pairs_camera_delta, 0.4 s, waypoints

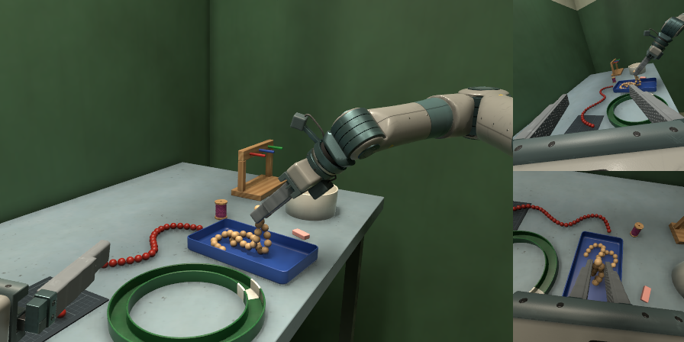R 12 85 862, -61 57 55, 53 -22 82, 25. L -236 77 463, 9 -19 98, 98 18 -6, 128. Camera 412, 3 -96 -27

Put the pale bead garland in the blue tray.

R: position x=+30 y=+62 z=-6 rotation rx=-0.5 ry=-1.4 rz=-0.5 grip=-9 | L: position x=+0 y=+0 z=+0 rotation rx=+0.1 ry=+0.0 rz=+0.0
